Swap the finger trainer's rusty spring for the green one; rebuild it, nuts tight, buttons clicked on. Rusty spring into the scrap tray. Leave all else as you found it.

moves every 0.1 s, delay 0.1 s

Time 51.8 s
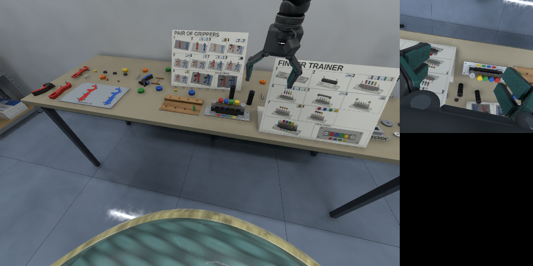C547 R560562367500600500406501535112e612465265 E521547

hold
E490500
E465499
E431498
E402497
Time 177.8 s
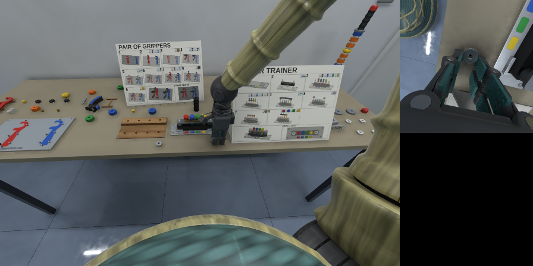C546 R525622361500600500495500600024e579464319 E483546

R499492500500500500497
R500483500500500500497
R500469500e522493479
R500459501500499500500e529493473
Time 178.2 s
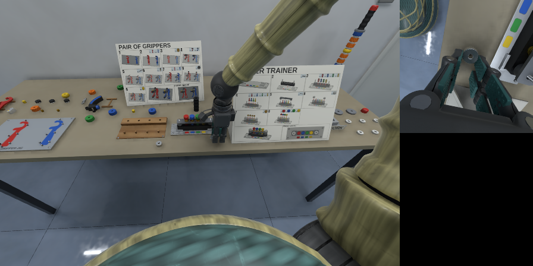C546 R525614361500600500495500600024e584462313 E483546

R499460504500494500500e530497479
R497468510500488500500e527503491
R497482519500481500500e524512508
R496493524500474500500e521519521
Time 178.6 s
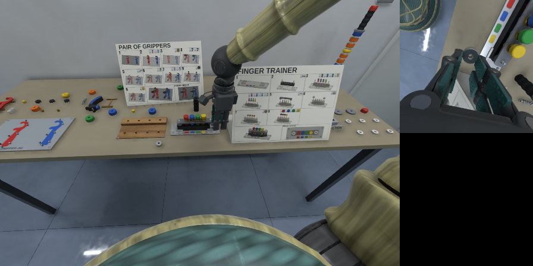C546 R524600366500600501477499597024e596464309 E483546

R495497526500471500500e518522526
R495498526500471500500e516522526
R495498526500471500500e514522525
R495499526500472500500e512522523
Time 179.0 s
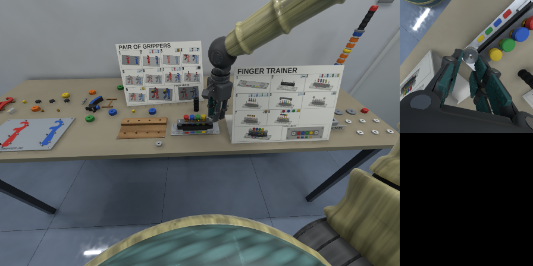C546 R522599379500600500433500574024e604473320 E483546

R496502522500476500500e509520520
R496505517501481500500e505516517
R497510509501489500500
R499513504501496500500
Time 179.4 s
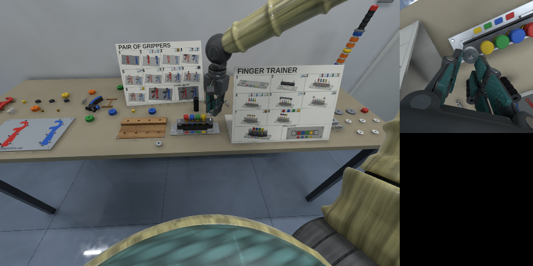C546 R520601385500600500418500557024e606480328 E483546

R499509501500499500500
hold
hold
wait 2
R500501500
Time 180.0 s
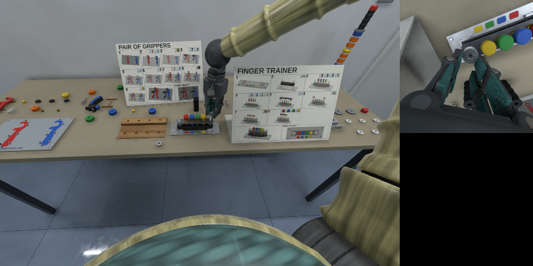C546 R520604385500600500417500556024e605481329 E483546

R500503500
R500505500
R500506500
R500505500
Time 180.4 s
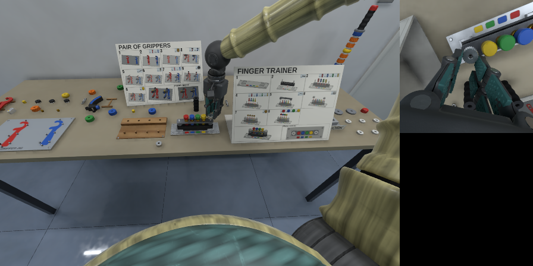C546 R520605385500600500417500556024e604481330 E483546

R500504500
R500503500
hold
hold
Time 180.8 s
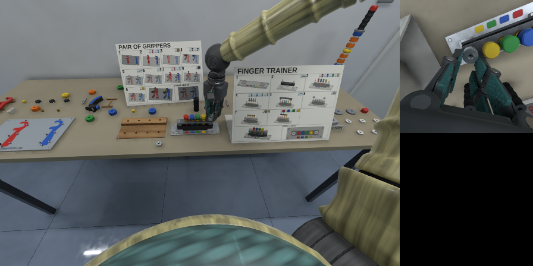C546 R520607386500600500417500556024e604481331 E483546

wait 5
R500500499501504500500
R500499497501511500500
R502500495500530500500e482483489
R504500493500548500500e471474483
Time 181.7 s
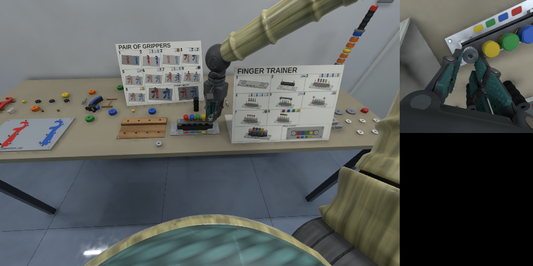C546 R521607384500600500432500573024e600477328 E483546

R504499491500556500500e463470478
R502500490500558499500e456470477
R499499490500558499500e451472477
R497499491500556500500e450475478
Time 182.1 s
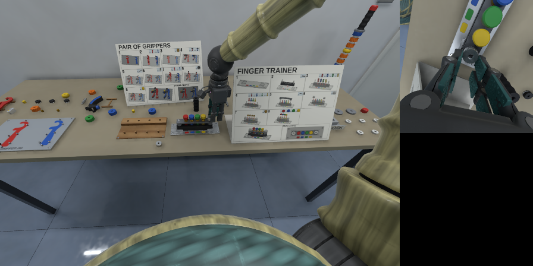C546 R522607381500600500502500600024e582465318 E483546

R496499493500546500500e457482483
R496499495500536500500e465488487
R496500496500531500500e468490488
R496500497500525500500e462491487
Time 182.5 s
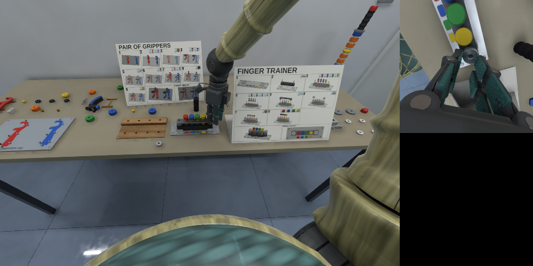C546 R521607378500600500563500577024e566458312 E483546

R498500499500510500500e469493489
R500500502501490500507
R503500505501466500500
R504500508500448499500
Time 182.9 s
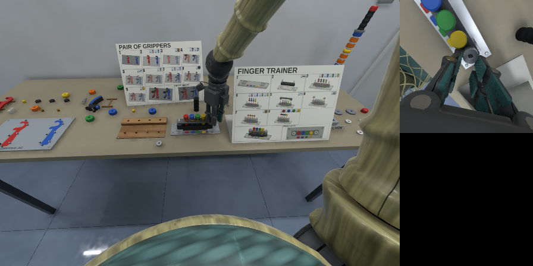C546 R521607378500600500557500582031e563458311 E483546

R504500509500442499500e550517521
R501500510500441500500e553522523
R499500510500442500500e550525524
R497500509500443500500e546527524
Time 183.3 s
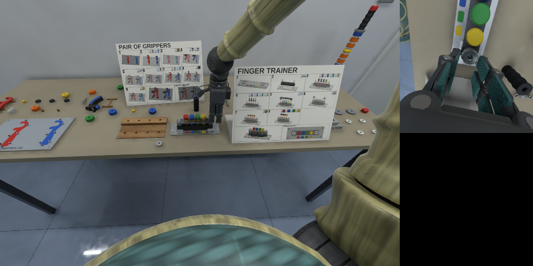C546 R522607382500600500482500598031e585467321 E483546

R494500508500442500500e541529523
R494500506501450500490e532526519
R497500503501477500500
R501500499500507500500
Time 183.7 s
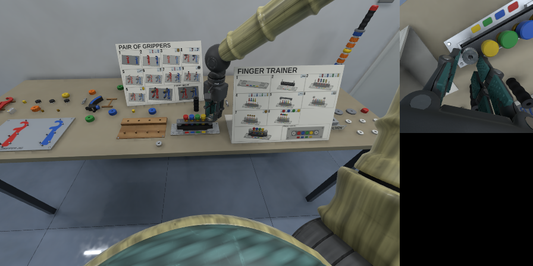C546 R520607385500600501419500559024e598476328 E483546

R503499494500534500500e480483487
R504499492500551500500e467474480
R504499491500557500496e458472477
R502499491500558500500e453473477
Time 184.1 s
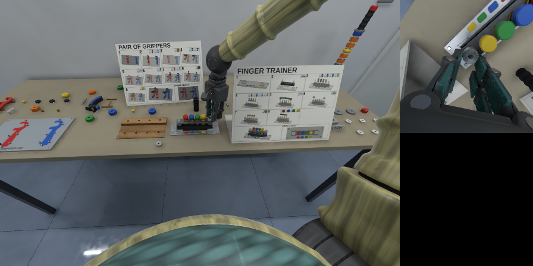C546 R522607383500600500462500593024e585467321 E483546

R500499490500558500500e450476477
R498499490500558500500e447479477
R495499491500558500500e445484478
R495499494500550500500e451489482
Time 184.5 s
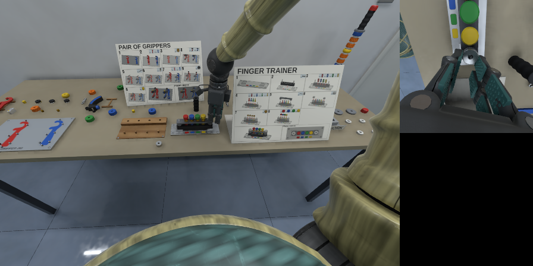C546 R522607378500600500549500587024e562458311 E483546

R497500497500523500500e469494489
R501500501500494500510e492499498
R504500505500467500507
R505500508500448500500e545510517
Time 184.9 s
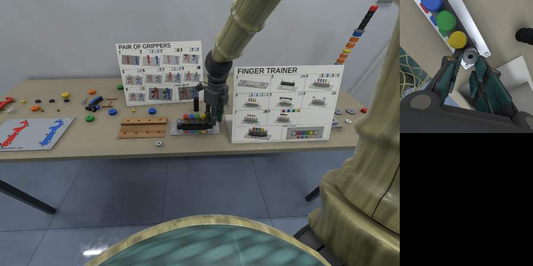C546 R522607378501600500557500582034e559457310 E483546

R504500509500442500500e553515521
R501500510500442500500e552519522
R498500510501442500500e550522523
R497500509501442500500e547525523
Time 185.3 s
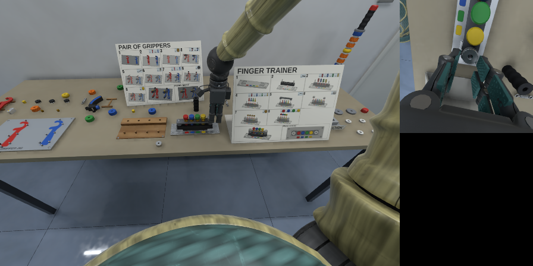C546 R522607382500600500472500596031e582465320 E483546

R495500508500442499500e543528523
R494500506500450499500e534526520
R496500503500472500500
hold
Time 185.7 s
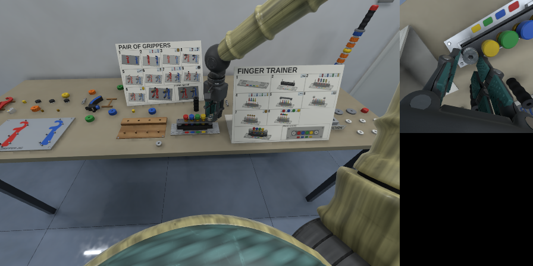C546 R520607385501600500418500557031e596475327 E483546

hold
hold
R501500500500505500490
R502500499500512500500
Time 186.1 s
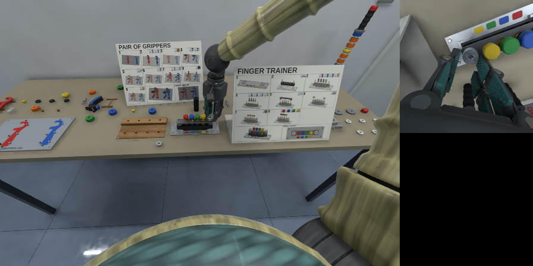C546 R520607385500600500418500558030e595475327 E483546

R502499496500530500500e481485488
R504500493500548500500e468476481
R504499491500556500500e459473477
R502499490500558500496e453474477
